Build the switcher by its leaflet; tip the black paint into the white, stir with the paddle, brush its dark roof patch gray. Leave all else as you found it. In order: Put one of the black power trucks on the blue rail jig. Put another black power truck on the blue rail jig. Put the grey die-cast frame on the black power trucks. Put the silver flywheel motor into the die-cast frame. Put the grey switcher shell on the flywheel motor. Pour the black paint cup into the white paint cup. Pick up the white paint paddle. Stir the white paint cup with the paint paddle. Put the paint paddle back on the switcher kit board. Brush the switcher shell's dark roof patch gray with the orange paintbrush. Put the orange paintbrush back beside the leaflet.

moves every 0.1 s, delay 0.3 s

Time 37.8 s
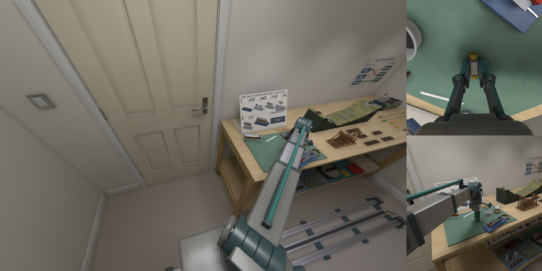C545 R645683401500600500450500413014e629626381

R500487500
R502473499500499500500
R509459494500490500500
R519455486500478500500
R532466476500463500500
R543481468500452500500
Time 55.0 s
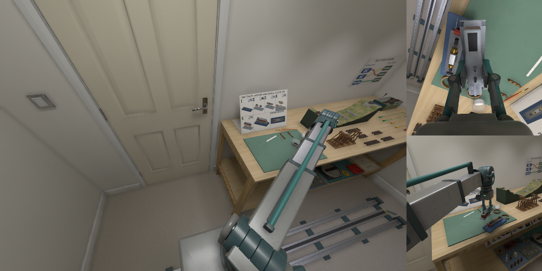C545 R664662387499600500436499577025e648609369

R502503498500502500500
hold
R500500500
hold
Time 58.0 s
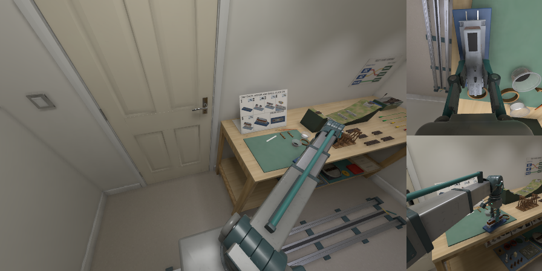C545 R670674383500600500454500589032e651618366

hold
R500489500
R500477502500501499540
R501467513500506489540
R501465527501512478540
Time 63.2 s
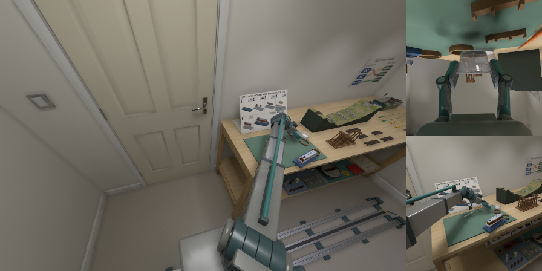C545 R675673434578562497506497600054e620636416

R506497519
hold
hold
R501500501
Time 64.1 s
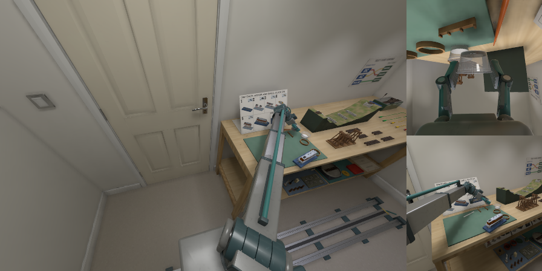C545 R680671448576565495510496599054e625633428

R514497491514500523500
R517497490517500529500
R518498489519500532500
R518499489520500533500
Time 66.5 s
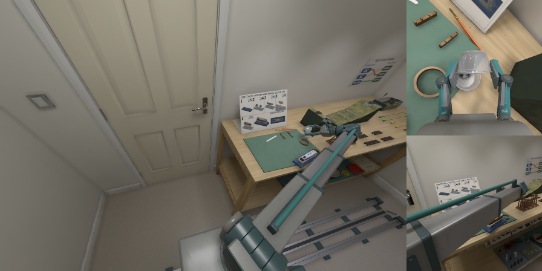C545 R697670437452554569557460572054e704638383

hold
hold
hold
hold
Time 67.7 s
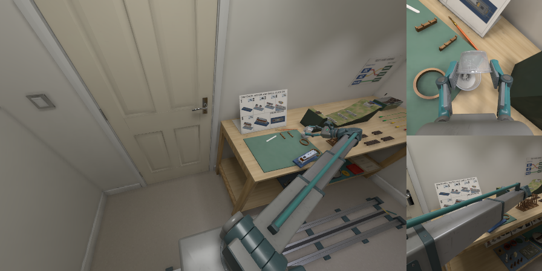C545 R697670437453557568556459572054e703637384

R488502508472500453500
R486500506472500453500
R482492495476499456500
R476487481480498460500
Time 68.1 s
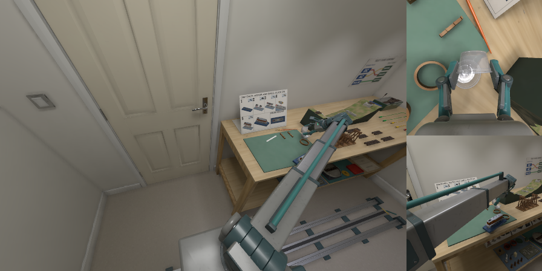C545 R693671439490589546535460585054e680622396

R471488467482497461500
R466494460481496461500
R464500458479496460500
R463503458478497460500
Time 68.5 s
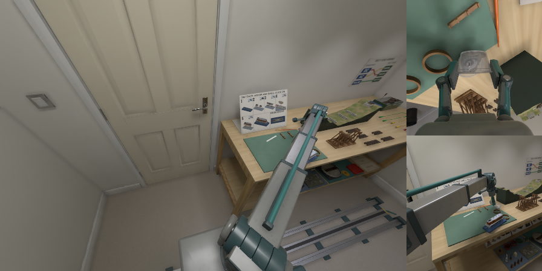C545 R686668435534591523516471594054e651618403

R467512461480498464500
R471522467483498469500
R481529478488499480500
R490530489493500489500
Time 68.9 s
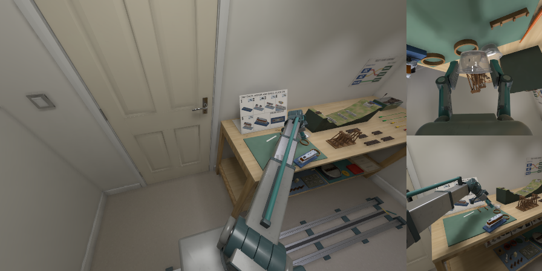C545 R675669421570571505503490599054e621628397

R497523496
R499516499
R499509500
hold
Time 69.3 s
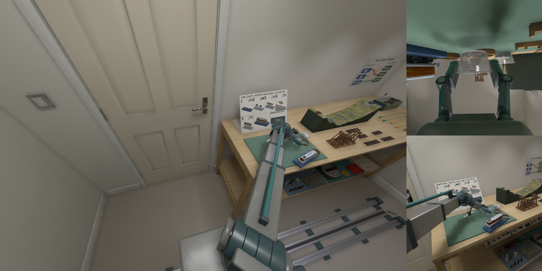C545 R670678416582557499501500600054e611643395

hold
R500501500
hold
hold
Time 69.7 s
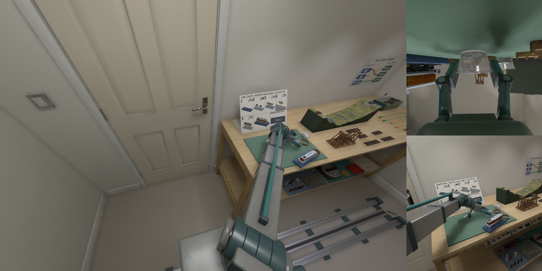C545 R670680416582557499501500600054e611645395

R500500500500500500526
hold
hold
hold
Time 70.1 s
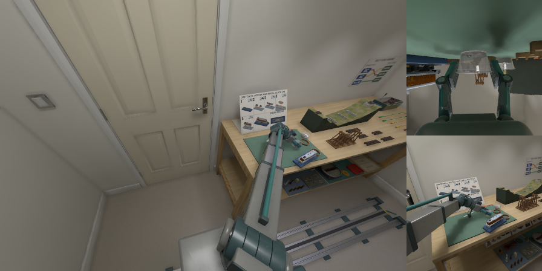C545 R670680416582558499501500600054e611645395

hold
hold
hold
hold
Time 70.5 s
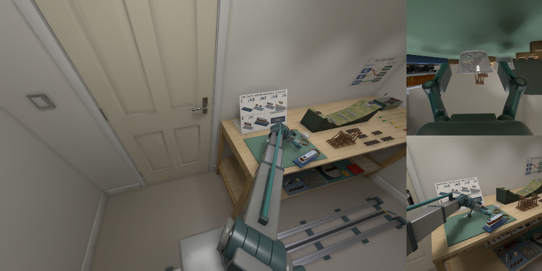C545 R670680416582557499501500600080e611645395

hold
hold
hold
hold
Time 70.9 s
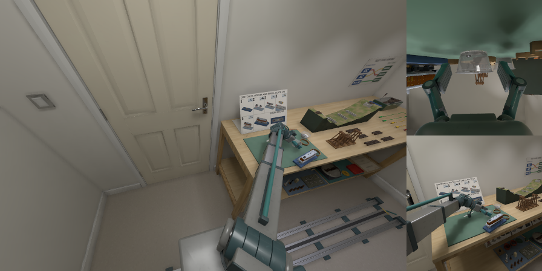C545 R670680416582557499501500600080e611645395

hold
hold
R500488500
R498475500500499501460
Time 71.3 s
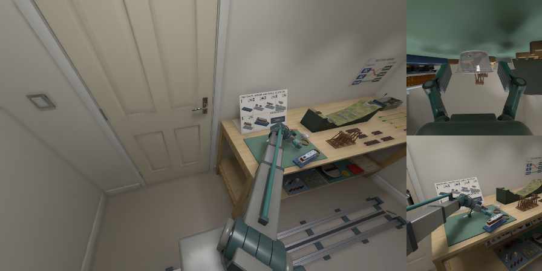C545 R670680416582557499501500600080e611645395

R485463503498495505460
R468461507496490511460
R447472513494484517500
R432486517492478521460
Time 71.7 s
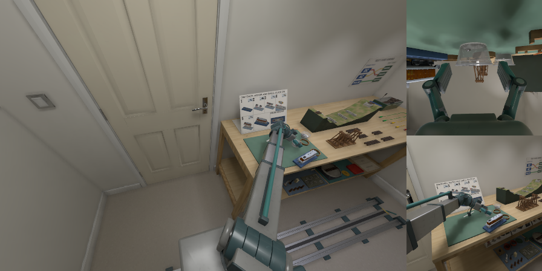C545 R669674416581559500500500600079e610639394

R423497519493474523462
R420501520494472523500
R424507518496472522500
R433513516498474519500
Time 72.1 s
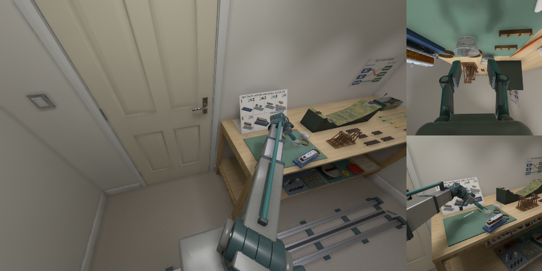C545 R649667421566575510478506597034e600625393

R453522511499482513500
R473527507500489508500
R489522503
hold
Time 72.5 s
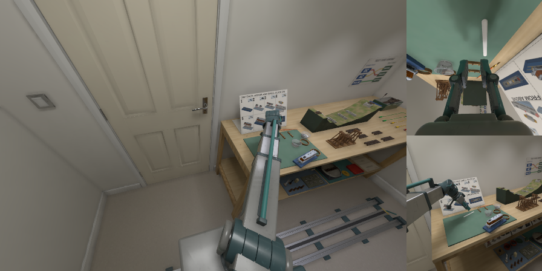C545 R626670426543587523450501587022e592622390

R500504500
hold
hold
hold
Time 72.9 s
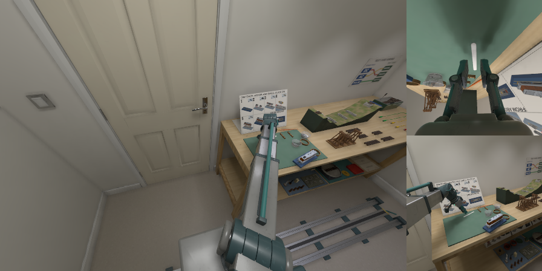C545 R624676427539588525447500585022e591626390

R499507500
R499513500
R499518500
R500518500
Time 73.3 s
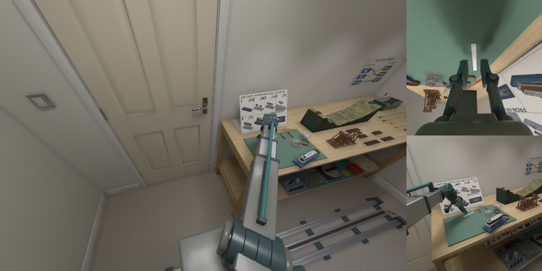C545 R624676427539588525447500585022e591626390

R500514500
R500510500
R500506500
hold
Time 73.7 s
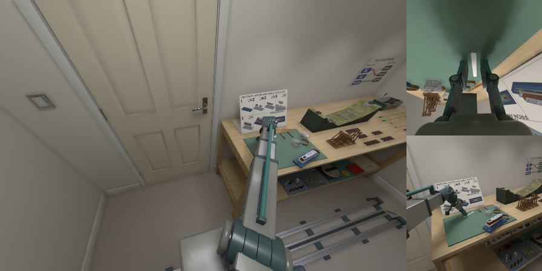C545 R623682427539588525447500585022e591631390

hold
R500502500500501500478
hold
hold
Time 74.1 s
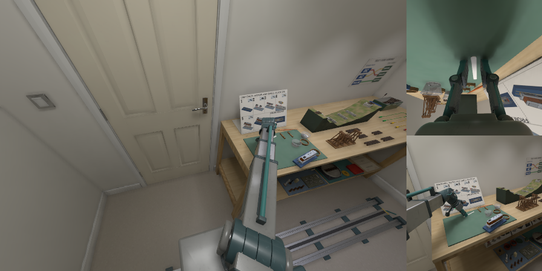C545 R623683427540588525447500585022e591632390

hold
hold
hold
hold
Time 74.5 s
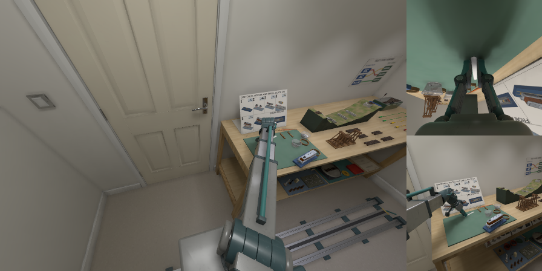C545 R623683427540588525447500585008e591632390

hold
hold
hold
hold
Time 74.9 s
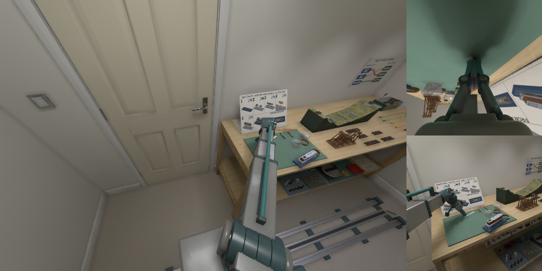C545 R623683427540588525447500585000e591632390

R500500500
hold
hold
hold
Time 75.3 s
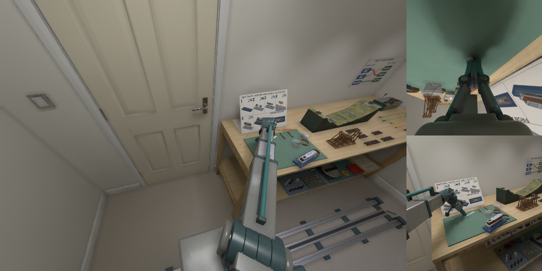C545 R623683427540588525447500585000e591632390

hold
R501498500500500500522
R501495500
R502492498
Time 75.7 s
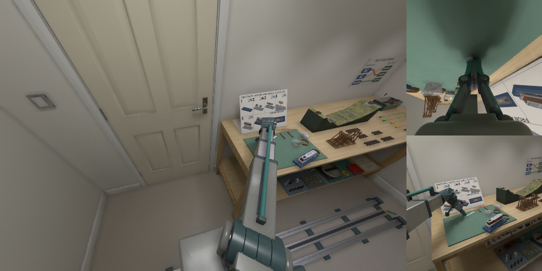C545 R623683427540588525447500585000e591632390

R503491497
R503492497
R502494498
hold
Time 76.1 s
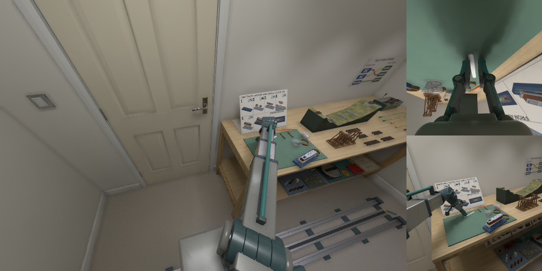C545 R623681426540588525447500585022e591630389

hold
hold
hold
R500507500500499500500
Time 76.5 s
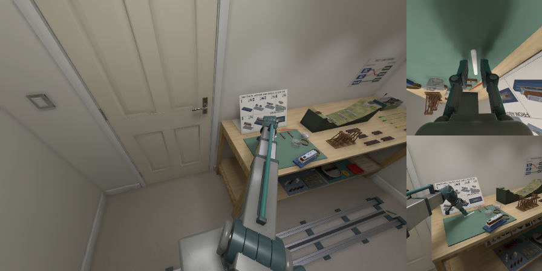C545 R624679426540588525447500585022e591629389

R501513500500498500500
R501515500
R500511500500498500500
hold
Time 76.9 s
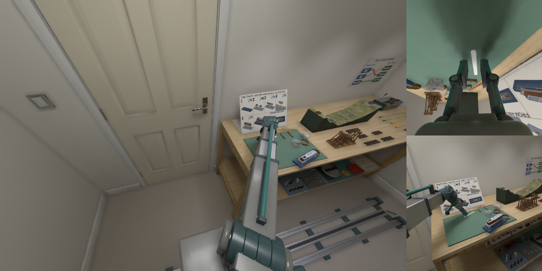C545 R624681426540588525447500585022e592630389

hold
hold
R500503500500500500490
R500503500500500500490
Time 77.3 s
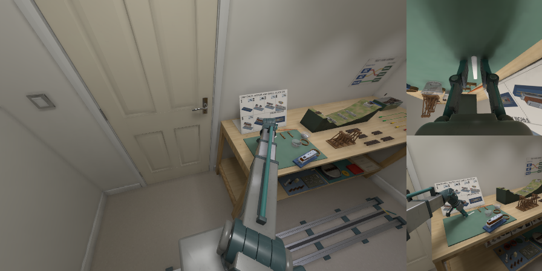C545 R624683426540588526445500584022e592632389

R500503500500500500490
R500503501500500501490
R500503501
hold
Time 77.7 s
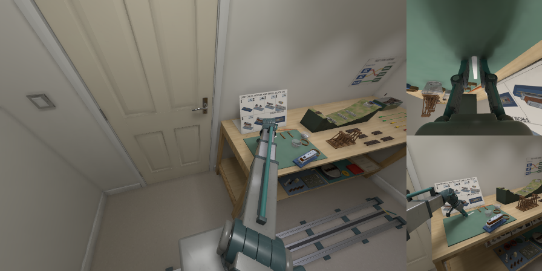C545 R624683426540588526445500584012e592632388

hold
R500503501500500500497
hold
hold
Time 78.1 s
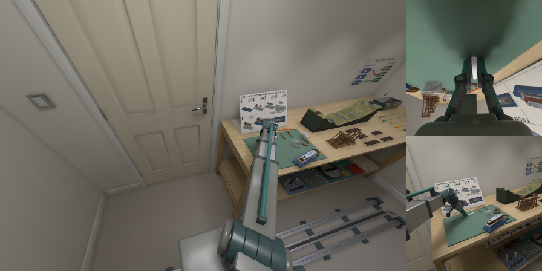C545 R624683426539588526445500584009e592632388

R500502501
R500501500
R500500500
R500499500
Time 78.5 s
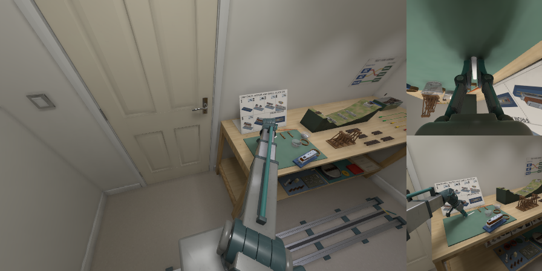C545 R624683426540588526445500584008e592632388

R501495500
R502491501
R506488502500502500500
R512488503500504500500
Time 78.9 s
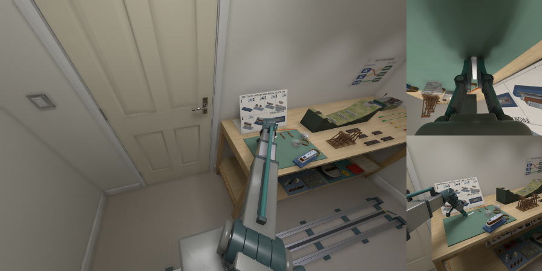C545 R624683426539588526445500584008e592631388

R520491505500507500500
R526494506500509500500
R530497507499511500500
R532499507499512500500
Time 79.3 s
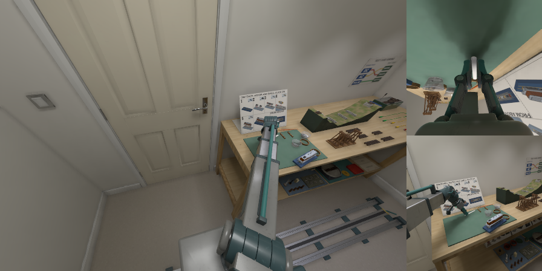C545 R627679427540588525448500586008e594628390

R532500507500512500500
R532500507500511500500
R532500507500511500500
R531500507500511500500
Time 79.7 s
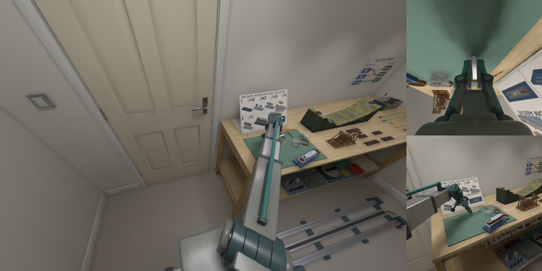C545 R637678429543588519460500592008e602628396

R527502507500510499500
R523503506500508499500
R516505504500505499500
R510506502
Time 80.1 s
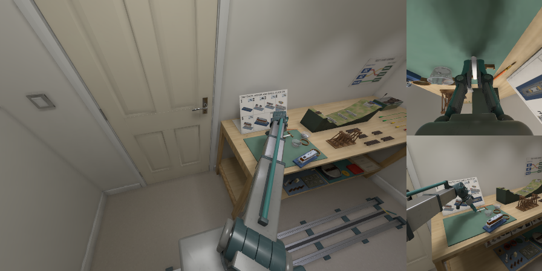C545 R648678431545588513471500596008e610628402

R505506501500502500500
hold
hold
hold
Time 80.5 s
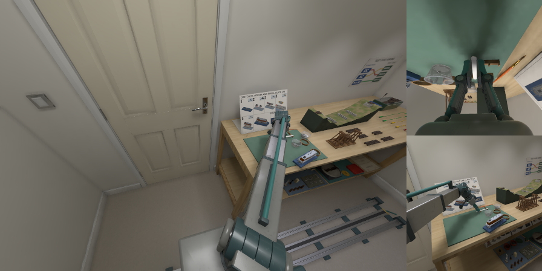C545 R652680432546588511476500597008e614629404

hold
R499500499500499500509
hold
R499502499
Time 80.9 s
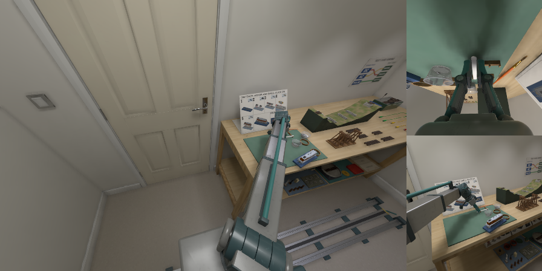C545 R652681432546588511477500597008e614630404

R500504500
hold
R500503500
R500501500
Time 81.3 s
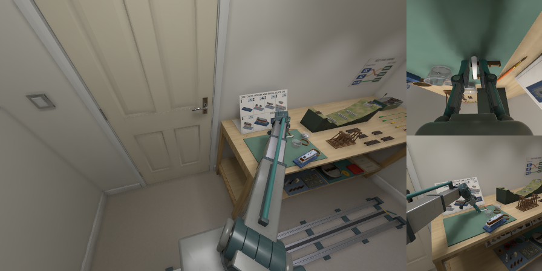C545 R652681432546588511476500597017e614630404

R500501500500500500483
hold
hold
hold
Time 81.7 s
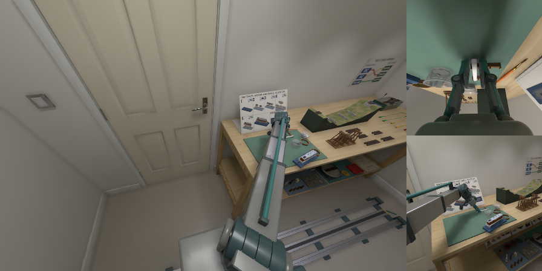C545 R652682432546588511476500597016e614631404

hold
hold
hold
hold
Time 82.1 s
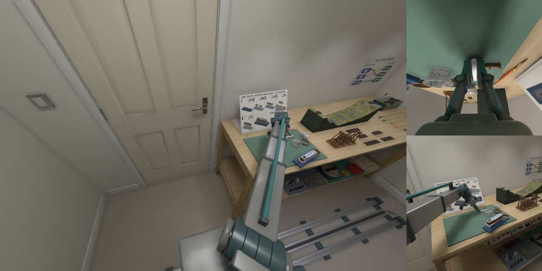C545 R652682432546588511476500597008e614631404

R500486500
R502471501501501502500
R511455504506506511500
R523449507512512523500
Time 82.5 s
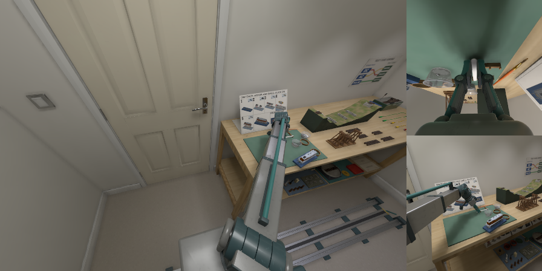C545 R652681432546588511476500597008e614630404

R536453511517519537500
R545461514519524547500
R550467516518527553500
R552469517515528556500
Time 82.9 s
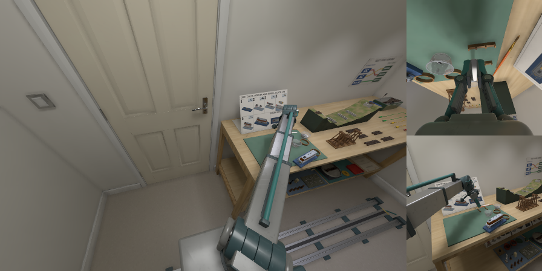C545 R658666434529594516488487598008e628614404

R553468517510527558500
R552469516506525559500
R547476514503520553500
R538485511501515544500
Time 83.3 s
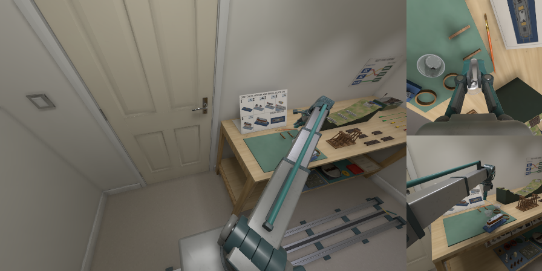C545 R674656439478592532532475592008e669606403

R524493506500509528500
R512497503
hold
hold
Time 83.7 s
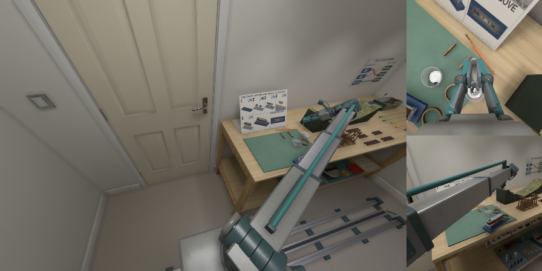C545 R687649443442570542557497582008e701611403

hold
hold
hold
R507503495
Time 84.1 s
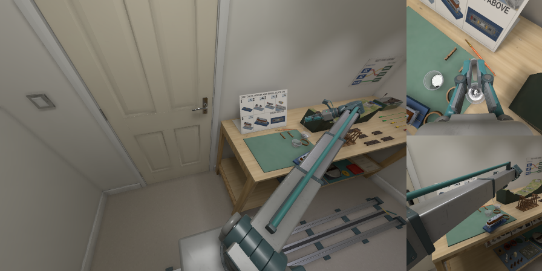C545 R688649444440567543558500582008e703612403

R515507490
R520513486500501501500
R519519487
R514524490
